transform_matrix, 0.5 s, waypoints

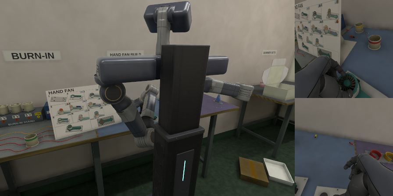R 401 -323 136, 10 42 -90, 97 -25 -1, 47, tips 15 4 125, 15 89 126, 6 44 74, -10 40 66, -22 39 59. L 391 -14 85, 30 -18 -94, -51 -86 0, 22, tips 15 -20 124, 16 -70 125, 6 -44 74, -10 -40 66, -22 -39 60. Base. Camera -551 326 533, 86 -39 -32, -41 -91 1
right matrix: 0.234 0.967 0.101 0.401 0.873 -0.255 0.416 -0.323 0.428 -0.009 -0.904 0.136; gripper: 0.047; thumb: 0.015 0.004 0.125; index: 0.015 0.089 0.126; middle: 0.006 0.044 0.074; ring: -0.010 0.040 0.066; little: -0.022 0.039 0.059
left matrix: 0.807 -0.509 0.298 0.391 -0.478 -0.861 -0.176 -0.014 0.346 -0.001 -0.938 0.085; gripper: 0.022; thumb: 0.015 -0.020 0.124; index: 0.016 -0.070 0.125; middle: 0.006 -0.044 0.074; ring: -0.010 -0.040 0.066; little: -0.022 -0.039 0.060
base: 0.000 0.000 0.000

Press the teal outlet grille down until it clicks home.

right matrix: 0.234 0.967 0.103 0.402 0.870 -0.256 0.421 -0.323 0.433 -0.008 -0.901 0.135; little: -0.021 0.039 0.059
left matrix: 0.813 -0.509 0.282 0.391 -0.479 -0.861 -0.173 -0.014 0.331 0.006 -0.944 0.081; gripper: 0.000; thumb: 0.016 -0.036 0.121; index: 0.017 -0.059 0.123; middle: 0.006 -0.044 0.070; ring: -0.010 -0.040 0.062; little: -0.020 -0.039 0.056
